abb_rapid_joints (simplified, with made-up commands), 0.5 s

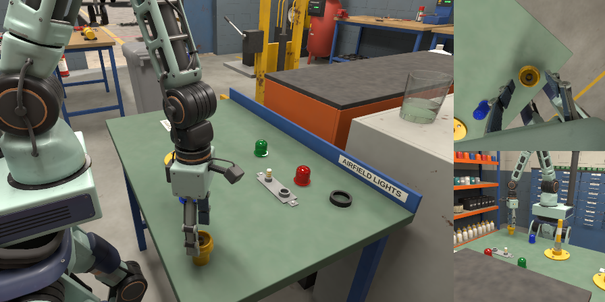R joints 7 23 -32 142 32 22 -29, 270 -180 884, 0 -1 -100, -62 -79 1, 79. Torso joints 381. Base. Camera 108 -612 1335, 41 77 -49, 88 -47 0
MoveAbsJ [7.0,22.5,-31.8,141.7,32.4,21.6,-29.3], v10, fine, tool0;
g_MoveTo 78.6;
Set_torso [381.3];
Set_base [0.0,0.0,0.0];

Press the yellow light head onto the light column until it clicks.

MoveAbsJ [13.8,26.4,-24.7,141.6,38.4,17.0,-35.2], v60, fine, tool0;
Set_base [0.0,0.1,0.0];
